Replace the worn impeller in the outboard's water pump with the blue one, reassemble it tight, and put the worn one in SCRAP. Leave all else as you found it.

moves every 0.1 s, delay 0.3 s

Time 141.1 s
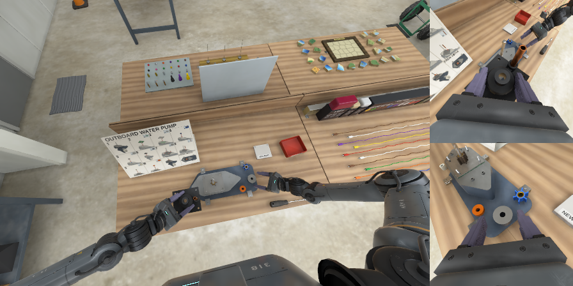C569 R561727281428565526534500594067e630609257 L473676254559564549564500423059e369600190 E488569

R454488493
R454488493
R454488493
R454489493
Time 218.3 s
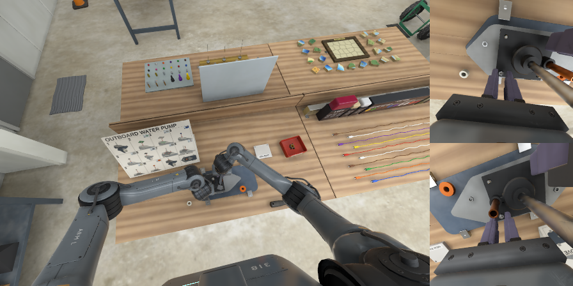C569 R510720288497600496400497492017e576643254 L489720265503600504599496514017e418623251 E488569

R519499504502447500500 L481500497498448500500
R517500502502447500503 L484500498498448500503
R514502497502447500500 L488501502498448500500
R509503492501447500500 L494503508498448500500
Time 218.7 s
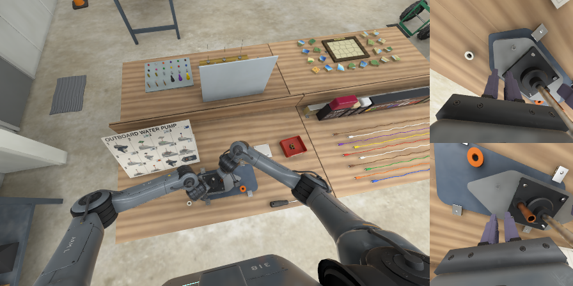C569 R517719289499600498429498430017e584638260 L483719264502600502568497573017e413627244 E488569

R506504488501446500500 L497505513498448500500
R503505485502447501500 L500506516498448499500
R502506484502447501500 L501506516498448499500
R503506484502447501500 L501506516498448500500
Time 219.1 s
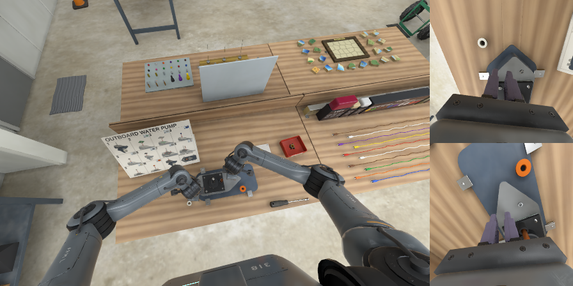C569 R523720288499600500501500400017e592633265 L477720265501600500495500600017e411631236 E488569

R502506485502447501500 L501506517498448500500
R503505486502453500500 L501505515499454500500e511507496
R501504488502463500500 L501504511499465500500
R500502493501476500500 L500502508499477500500
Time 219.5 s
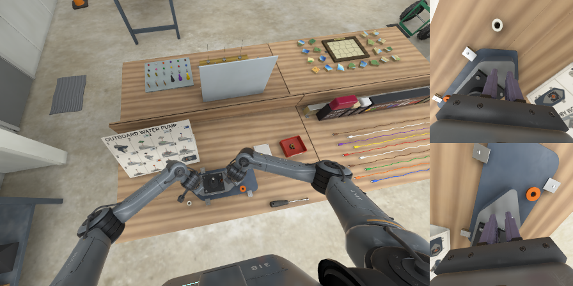C569 R524722281497600502573504432020e596629268 L477722272503600498426503567020e416636232 E488569

R501501497500490500500
R500500500
hold
L500500500500500500500
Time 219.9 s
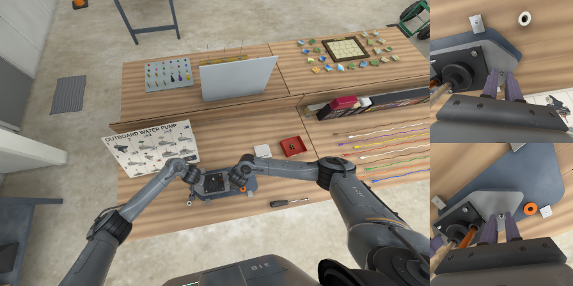C569 R525724276496600503598505482020e598626271 L478724277504600497402504518020e420639230 E488569

hold
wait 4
R500504500 L499504501500501499500
R500508501 L499508501
R500508500 L499509500500501500500
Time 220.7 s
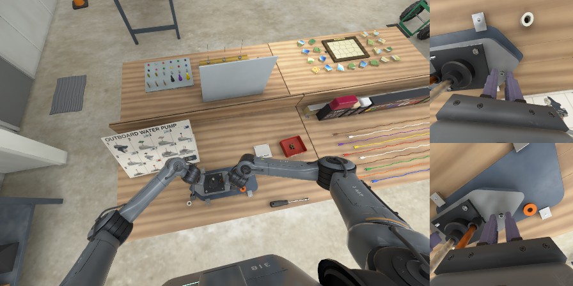C569 R525724276496600503599505484020e598626271 L478724277504600497401504516020e420639230 E488569

R500506500 L501506500
L501503501
R500501500
hold
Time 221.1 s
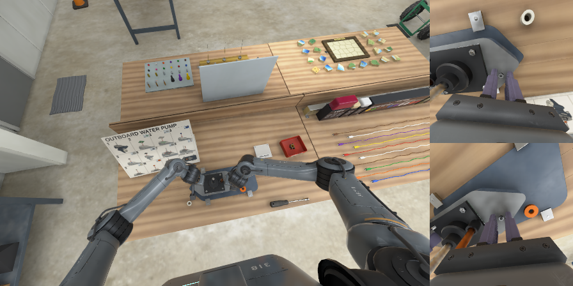C569 R525727276496600503599505484020e597626271 L478727278505600497402505518020e420639230 E488569

R500500500500501500487 L500500500501500500487
hold
L499500499500500500500
L500500500
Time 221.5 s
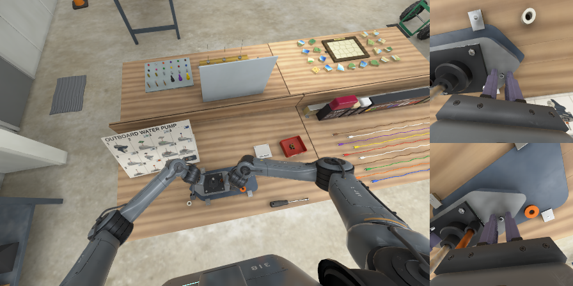C569 R525727276496600503599505484020e597627271 L478728278505600497402505518020e421639230 E488569

hold
hold
R500500500500500500497 L500500500500500500497
hold
hold
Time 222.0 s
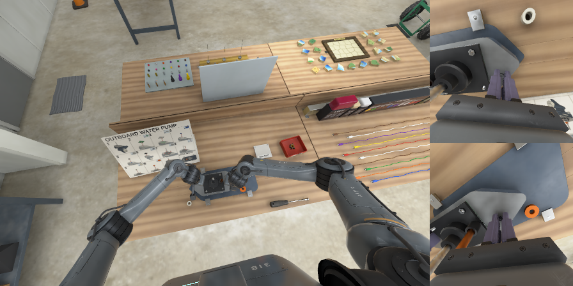C569 R525727276496600503598505483009e597627271 L478728278505600498402505518009e420639230 E488569

R500489500500499500500 L500491500
R499479499500498500500 L501481501500499500500
R494479498501495500500 L503479503500494500500
R490485494501490500500 L507484505499489500500
R484493489500485500500 L513491508498481501500
R480498488500482499500 L517497511499474501500
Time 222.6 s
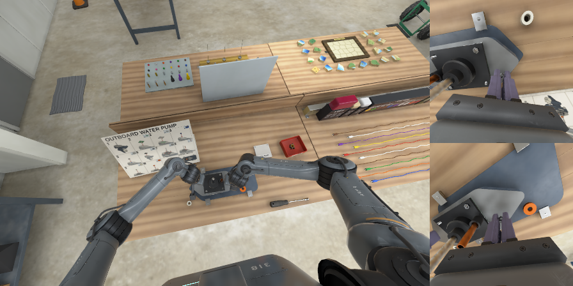C569 R524722276495600503599505485009e598625271 L478722278505600498401505516009e420639230 E488569

R479500488501481499500 L517500511499473501500
R481501488501482500500 L513501509499477501500
R489500493500489500500 L509501505499487500500
L503500502500496500500
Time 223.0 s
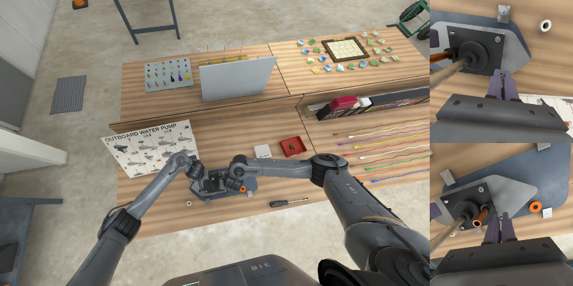C569 R517719272495600503600504509009e593626274 L484719282505600498401504484009e426640232 E488569

R499500500
hold
hold
hold
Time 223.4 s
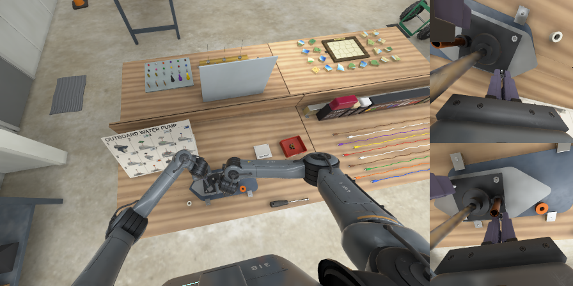C569 R513719269495600502597504522009e587626275 L487719284504600498405504468009e432641233 E488569

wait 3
R500502500500506500500 L500501500500507500500
R500505500500511500500 L500502500500513500500
R500506500500512500500 L500503500501515499500
R500505500499511500500 L500503499501516499500
R499505499499507500500e499501500 L499503500501517500500
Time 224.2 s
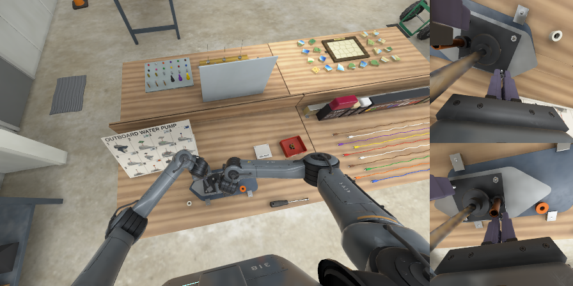C569 R513719269495600503598504518009e587627275 L487719284504600498404504472009e431641233 E488569

R499504500 L500503500501516500500
R500503501 L500503500500514500500
R501504500 L500503500500512499500
R501504500 L501503500500508499500
